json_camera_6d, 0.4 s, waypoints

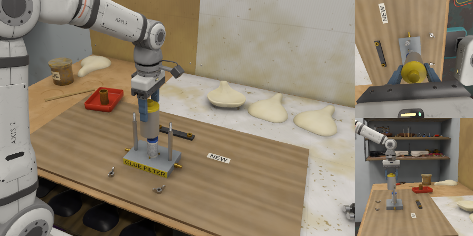R -80 -18 866, -3 85 53, -40 48 -78, 56. Base. Camera 657, 3 -84 -54
{"arm": {"position": [-0.080, -0.018, 0.866], "rotation": [0.918, 0.235, -0.321, -0.396, 0.476, -0.785], "gripper": 0.056}, "base": [0.000, 0.000, 0.000]}

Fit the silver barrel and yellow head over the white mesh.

{"arm": {"position": [-0.075, 0.017, 0.905], "rotation": [0.917, 0.236, -0.322, -0.398, 0.484, -0.779], "gripper": 0.046}, "base": [0.000, 0.000, 0.000]}
